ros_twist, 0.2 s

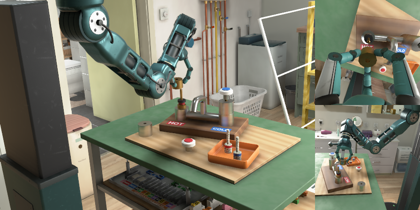R 557 136 213, 9 4 -100, -11 -99 -5, 39, tips 0 -27 152, 24 14 152, -25 14 152. Base. Camera -512 -925 631, 63 70 -32, 73 -68 -6

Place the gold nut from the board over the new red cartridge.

twist: {linear: {x: 0.118, y: 0.038, z: 0.015}, angular: {x: -0.23, y: 0.40, z: 0.28}}
gripper: {position: 0.024}
thumb: {thumb_x: 0.000, thumb_y: 0.000, thumb_z: 0.000}
index: {index_x: 0.000, index_y: 0.000, index_z: 0.000}
middle: {middle_x: 0.000, middle_y: 0.000, middle_z: 0.000}
cmd_vel: {linear: {x: 0.000, y: 0.000}, angular: {z: 0.00}}
